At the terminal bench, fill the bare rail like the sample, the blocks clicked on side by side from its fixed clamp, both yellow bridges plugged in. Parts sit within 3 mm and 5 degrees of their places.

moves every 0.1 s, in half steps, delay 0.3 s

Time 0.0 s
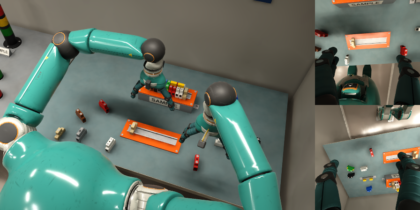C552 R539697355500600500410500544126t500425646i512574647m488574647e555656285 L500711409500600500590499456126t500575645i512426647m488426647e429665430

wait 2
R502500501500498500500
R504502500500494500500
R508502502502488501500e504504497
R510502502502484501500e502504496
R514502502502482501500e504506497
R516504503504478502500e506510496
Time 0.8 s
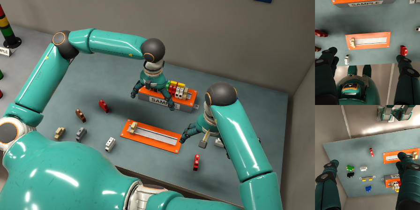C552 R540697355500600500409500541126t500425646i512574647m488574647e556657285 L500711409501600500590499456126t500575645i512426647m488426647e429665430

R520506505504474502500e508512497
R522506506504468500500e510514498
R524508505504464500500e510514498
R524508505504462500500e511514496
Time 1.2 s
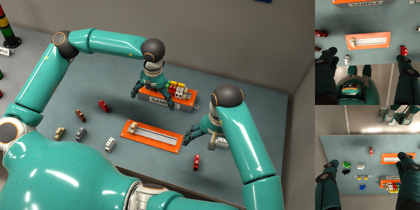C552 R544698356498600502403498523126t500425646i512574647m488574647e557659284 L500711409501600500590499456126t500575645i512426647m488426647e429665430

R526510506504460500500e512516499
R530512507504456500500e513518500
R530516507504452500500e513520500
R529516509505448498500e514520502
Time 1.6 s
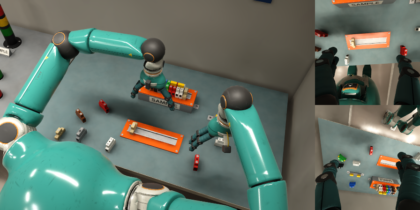C552 R549699357497600505400497495126t500425646i512574647m488574647e560662283 L500710409501600500590499456126t500575645i512426647m488426647e429665430

R531518510505446498500e514520502
R531518510506444496500e514520502
R531520510506442496500e514520504
R530522512504440495500e514520507
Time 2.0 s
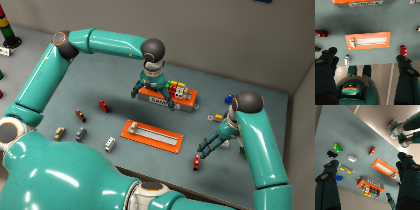C552 R555703359495600507408498462126t500425646i512574647m488574647e562666283 L500711409501600500590499456126t500575645i512426647m488426647e429665430

R530524512504440495500e515520509
R527526513504438495500e515520509
R527526513504438495500e514518513
R525526512503438493500e514518513
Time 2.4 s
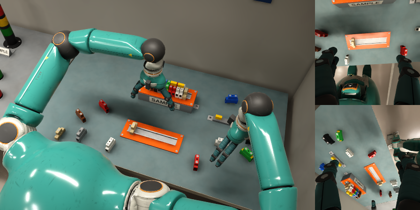C552 R562707361494599509433502426126t500425646i512574647m488574647e565670285 L500711409501600500590499456126t500575645i512426647m488426647e429665430

R525526514503436493500e513516515
R522526515503436495500e512514517
R521526512501438494500e512516517
R520524514502440492500
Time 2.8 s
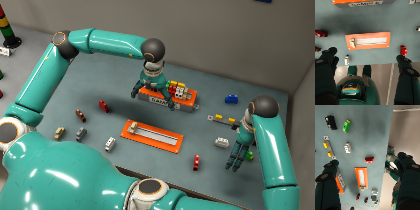C552 R569714364493599508480507402126t500425646i512574647m488574647e569675288 L500710409501600500590499456126t500575645i512426647m488426647e429665430

R518524513501442494500
R516524512501444494500
R516522512501446494500
R515520511498448495500
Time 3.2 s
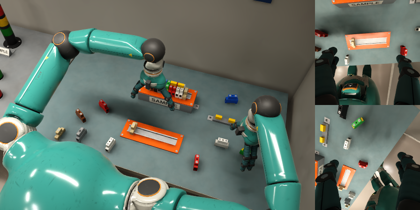C552 R573718367494600506521508402126t500425646i512574647m488574647e571678291 L500711409500600500590499456126t500575645i512426647m488426647e429665430

R513518510498452495500
R513516510498456495500
R511514510498460495500
R509512509497464496500
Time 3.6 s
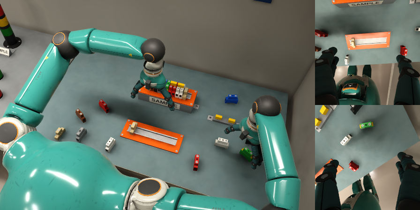C552 R576723370496600504558505419126t500425646i512574647m488574647e573679294 L500711409501600500590499456126t500575645i512426647m488426647e429665430

R508512506499468497500
R506510505499474497500e498498504
R505508504499478497500e499496506
R505504504499482497500e501498507
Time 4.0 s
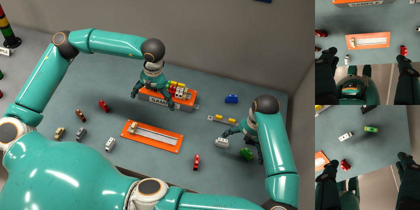C552 R578726372498600501579502439126t500425646i512574647m488574647e574681297 L500711409501600500590499456126t500575645i512426647m488426647e429665430

R504504502499488497500
R502502501498494499500
hold
hold
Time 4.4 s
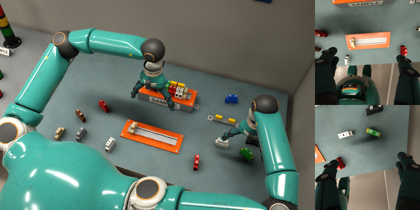C552 R580728372500600500588500453126t500425646i512574647m488574647e574681299 L500711409500600500590499456126t500575645i512426647m488426647e429665430

L478516514500502500500t500493500i500507500m500507500
L452536528500508500500t500488500i500512500m500512500
R499500502 L430552542500520500500t500488500i500512500m500512500
L417562550500530500500t500490500i500511500m500511500
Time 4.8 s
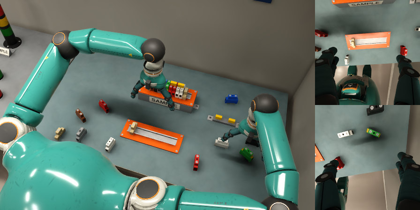C552 R580728372500600500589500454126t500425646i512574647m488574647e575681299 L500711409501600500590499456126t500575645i512426647m488426647e429665430

L411566553499534502500t500493500i500511500m500511500
L408566554499536502500t500495500i500511500m500511500
L408568554499538502500t500495500i500511500m500511500e400538524
L409566553499538502500t500494500i500511500m500511500e400536515
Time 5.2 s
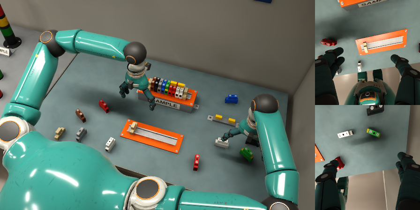C552 R580728373500600500589500454126t500425646i512574647m488574647e575681299 L484723419501600500581499441103t500561646i512441647m488441647e414672439

L419558546500530500500t500492500i500511500m500511500
L431550539500522500500t500492500i500511500m500511500
L448538531501514503500t500491500i500512500m500512500
L463528522501506503500t500491500i500505500m500505500
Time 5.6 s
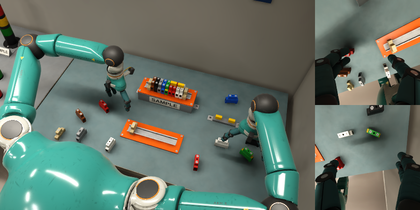C552 R580728372500600500589500454126t500425646i512574647m488574647e575681299 L464737431500600499562499421083t500554646i512454647m488454647e393681445

L482514511500502500500t500491500i500505500m500505500
L494504504t500491500i500504500m500504500
Lt500498500i500501500m500501500
Lt500492498i500509498m500509498
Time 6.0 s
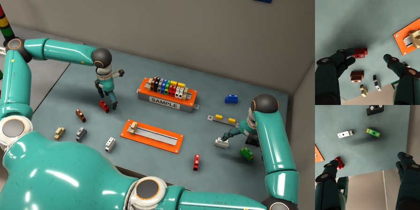C552 R580728372500600500589500454126t500425646i512574647m488574647e575681299 L454745437500600500554500416062t500544646i512465647m488465647e380687445

Lt500496500i500502500m500502500
Lt500495500
Lt500491498i500505499m500505499 B500500501
Lt500498500i500499500m500499500 B499497510
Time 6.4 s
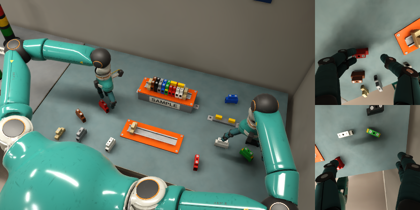C552 R580728372500600500589500454126t500425646i512574647m488574647e575681299 L453745437500600500554500416049t500536645i512470646m488470646e379687445

Li500498500m500498500 B497493526
Lt500503501 B494489543
B493485555
B492483563
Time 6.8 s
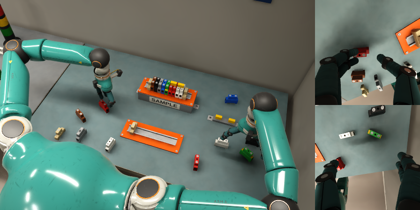C552 R579728375500600500590500455126t500425646i512574647m488574647e575681301 L452745437500600500556500417041t500530645i512472646m488472646e378687444

B492482566
B492482564
B493484557
B495488545
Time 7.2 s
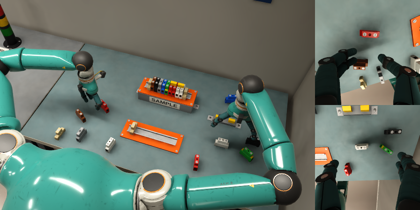C552 R573728393500600500596500472126t500425646i512574647m488574647e581681318 L436745432500600500570500428047t500532645i512469647m488469647e363687429

B497493530
B498497513
hold
hold
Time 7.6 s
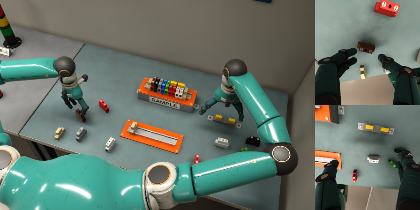C552 R564728409500600499599500487126t500425646i512574647m488574647e584681337 L423745426500600500580500440047t500532645i512469647m488469647e351687409

hold
hold
hold
L500500500
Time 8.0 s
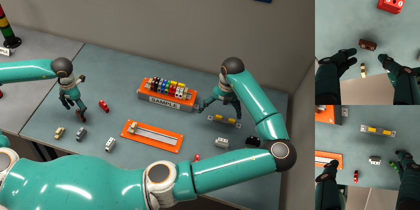C552 R563728410500600500599500488126t500425646i512574647m488574647e584681340 L422745425500600500581500441047t500532645i512469647m488469647e349687406

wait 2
R522510490500504500500t500507500i500493500m500493500 L503516504
R549520481500510500500t500512500i500488500m500488500 L506532507
R573530472500522500500t500511500i500489500m500489500 L505536504
R587538465500532500500t500509499i500490499m500490499 L501532503t500496500i500504500m500504500
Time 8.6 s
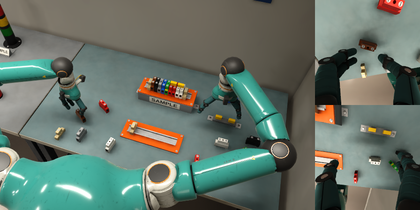C552 R565729409500600499599500487126t500426646i512572647m488572647e584681338 L422746426500600500581500441047t500532645i512469647m488469647e349688406

R593540462501538498500t500507500i500489500m500489500 L500526500t500488500i500512500m500512500
R591538461501538498500t500506500i500489500m500489500 L500520500t500488500i500512500m500512500
R582534466500534500500t500506500i500488500m500488500 Lt500492500i500508500m500508500
R570530473500526500500t500507500i500489500m500489500 L500504500t500496498i500503499m500501499
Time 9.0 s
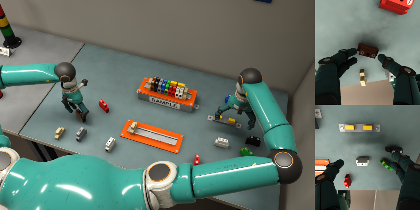C552 R580736403500600499595500470103t500439646i512559647m488559647e585680331 L423753426500600500581500441043t500531645i512470647m488470647e350691407

R553524481501516498500t500507500i500489500m500489500 Lt500487495i500511496m500505497
R538516485501508498500t500508500i500488500m500488500 Lt500479491i500518494m500512495
R519508491t500508500i500488500m500488500 Li500518494
Rt500509500i500495500m500495500 L499498502t500479491i500522493m500511496
